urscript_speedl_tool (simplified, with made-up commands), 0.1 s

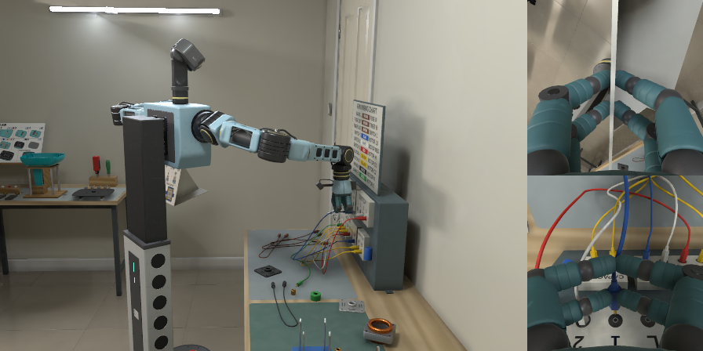R 287 489 1632, 5 100 0, -4 0 100, 0, tips 19 -5 109, 19 7 109, -19 9 108, -19 -10 108. L -467 353 2353, -20 97 -15, 78 25 57, 0, tips 19 4 129, 19 -9 129, -19 -9 130, -19 3 129. Base. Camera 713, 0 21 98, 100 -1 0

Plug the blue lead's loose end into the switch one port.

right: speedl(in_tool([-0.014, 0.003, 0.003, 0.00, 0.00, 0.00]), a=5)
right: rq_move(255)
right: set_thumb([0.000, 0.000, 0.000])
right: set_index([0.000, 0.000, 0.000])
right: set_middle([0.000, 0.000, 0.000])
right: set_ring([0.000, 0.000, 0.000])
left: speedl(in_tool([0.000, 0.000, 0.000, 0.00, 0.00, 0.00]), a=5)
left: rq_move(255)
left: set_thumb([0.000, 0.000, 0.000])
left: set_index([0.000, 0.000, 0.000])
left: set_middle([0.000, 0.000, 0.000])
left: set_ring([0.000, 0.000, 0.000])
set_base([0.000, 0.000, 0.00])
